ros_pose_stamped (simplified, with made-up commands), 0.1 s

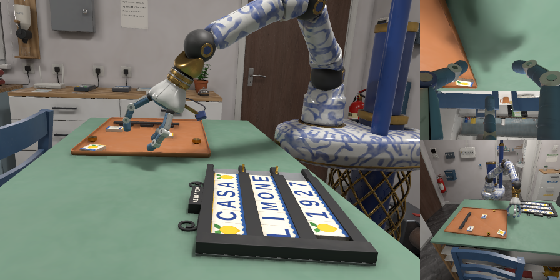R 653 293 70, 50 -4 -87, 48 85 23, 75, tips 0 -45 147, 39 23 147, -40 22 147. Base. Camera 593 1081 259, -12 -96 -24, -99 12 4
pose: {position: {x: 0.6526, y: 0.2927, z: 0.0699}, orientation: {x: 0.271, y: 0.927, z: 0.051, w: 0.254}}
gripper: {position: 0.0750}
thumb: {thumb_x: 0.0000, thumb_y: -0.0455, thumb_z: 0.1467}
index: {index_x: 0.0393, index_y: 0.0230, index_z: 0.1471}
middle: {middle_x: -0.0396, middle_y: 0.0225, middle_z: 0.1469}
base: {forward: 0.0000, left: 0.0000, turn_left: 0.000}

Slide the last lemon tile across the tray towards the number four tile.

pose: {position: {x: 0.7023, y: 0.2626, z: 0.0717}, orientation: {x: 0.260, y: 0.922, z: 0.038, w: 0.286}}
thumb: {thumb_x: 0.0000, thumb_y: -0.0457, thumb_z: 0.1472}
index: {index_x: 0.0392, index_y: 0.0230, index_z: 0.1471}
middle: {middle_x: -0.0395, middle_y: 0.0224, middle_z: 0.1470}
